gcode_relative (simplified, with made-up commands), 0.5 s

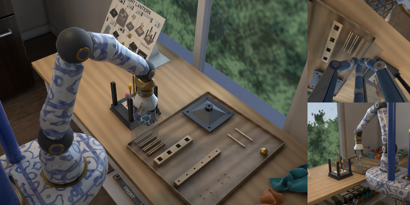R 413 -9 133, 0 -1 -100, -7 100 -1, 1, tips 0 -11 146, 7 4 146, -6 4 146. Base. Camera -152 -791 1135, 45 58 -68, 79 -61 0

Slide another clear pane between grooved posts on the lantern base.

G91 G1 X1.9 Y-1.7 Z26.3 A0.0 B-0.1 C-0.5 S0.0
